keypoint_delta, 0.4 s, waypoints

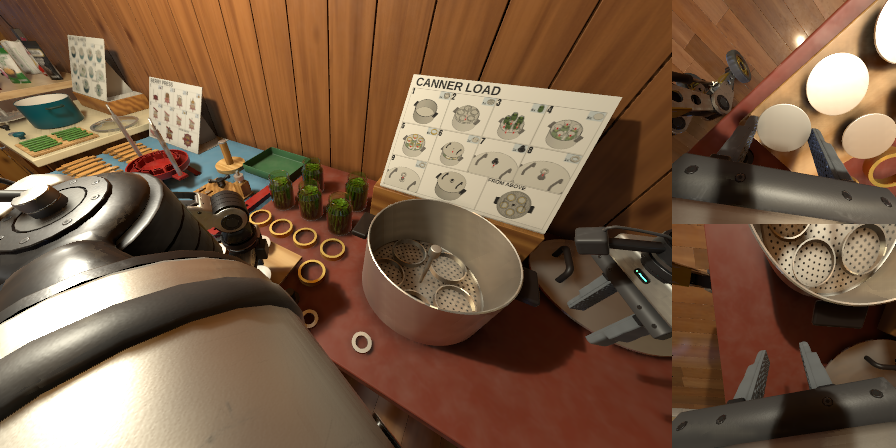R 364 323 131, 0 100 0, 20 0 98, 40. L -197 481 308, 0 100 0, -10 0 99, 66. Base. Head 49 45. Camera 520, 0 70 71, 100 0 0

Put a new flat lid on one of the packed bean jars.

L516474517501500494500500504 B500500500
